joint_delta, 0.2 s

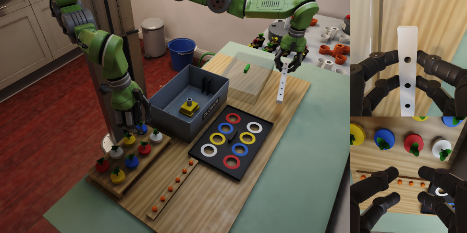R joints 6 -13 94 28 145 122 14, 561 -214 200, 18 10 -98, -49 87 0, 23, tips 18 -19 147, 18 20 147, -18 19 146, -18 -19 146. L joints 30 35 33 29 139 120 -39, 581 484 120, 0 0 -100, 85 52 0, 13, tips 19 13 145, 18 -16 145, -18 -15 146, -18 14 146. Torso joints 801. Base. Camera 1075 -425 774, -59 39 -71, 59 81 -3

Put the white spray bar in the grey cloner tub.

R497501499500498500502501t500500500i500500500m500500500r500500500 L502504496498503497500487t500471483i500542473m500543471r500458470 B514449535
